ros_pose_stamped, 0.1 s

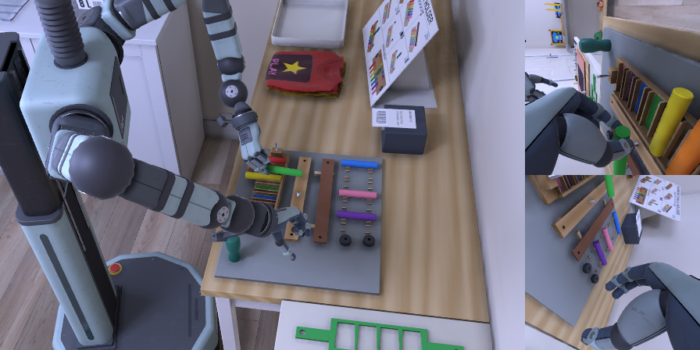R 482 -310 937, 46 -27 -85, 50 87 0, 51, tips 13 8 105, 20 71 105, 5 71 105, -8 34 56. L 444 -7 861, 57 -15 -80, 26 97 0, 6, tips 13 -25 104, 13 -50 105, 5 -38 52, -8 -36 47. Base. Camera 379 -1062 1908, 4 70 -71, 100 -9 -4
right_pose: {position: {x: 0.4820, y: -0.3099, z: 0.9373}, orientation: {x: 0.248, y: 0.929, z: -0.073, w: 0.266}}
right_gripper: {position: 0.0512}
right_thumb: {thumb_x: 0.0127, thumb_y: 0.0076, thumb_z: 0.1048}
right_index: {index_x: 0.0201, index_y: 0.0714, index_z: 0.1055}
right_middle: {middle_x: 0.0052, middle_y: 0.0714, middle_z: 0.1054}
right_ring: {ring_x: -0.0085, ring_y: 0.0340, ring_z: 0.0557}
left_pose: {position: {x: 0.4443, y: -0.0071, z: 0.8606}, orientation: {x: 0.123, y: 0.942, z: -0.041, w: 0.310}}
left_gripper: {position: 0.0064}
left_thumb: {thumb_x: 0.0132, thumb_y: -0.0251, thumb_z: 0.1044}
left_index: {index_x: 0.0131, index_y: -0.0504, index_z: 0.1054}
left_middle: {middle_x: 0.0054, middle_y: -0.0377, middle_z: 0.0523}
left_ring: {ring_x: -0.0082, ring_y: -0.0358, ring_z: 0.0465}
base: {forward: 0.0000, left: 0.0000, turn_left: 0.000}

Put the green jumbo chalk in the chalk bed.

right_pose: {position: {x: 0.4821, y: -0.3098, z: 0.9372}, orientation: {x: 0.248, y: 0.929, z: -0.073, w: 0.266}}
right_gripper: {position: 0.0515}
right_thumb: {thumb_x: 0.0129, thumb_y: 0.0081, thumb_z: 0.1050}
right_index: {index_x: 0.0194, index_y: 0.0719, index_z: 0.1054}
right_middle: {middle_x: 0.0052, middle_y: 0.0714, middle_z: 0.1055}
right_ring: {ring_x: -0.0084, ring_y: 0.0340, ring_z: 0.0550}
left_pose: {position: {x: 0.3977, y: -0.0041, z: 0.8564}, orientation: {x: 0.127, y: 0.940, z: -0.041, w: 0.313}}
left_gripper: {position: 0.0000}
left_thumb: {thumb_x: 0.0141, thumb_y: -0.0386, thumb_z: 0.1006}
left_index: {index_x: 0.0152, index_y: -0.0381, index_z: 0.1013}
left_middle: {middle_x: 0.0053, middle_y: -0.0378, middle_z: 0.0527}
left_ring: {ring_x: -0.0082, ring_y: -0.0350, ring_z: 0.0471}
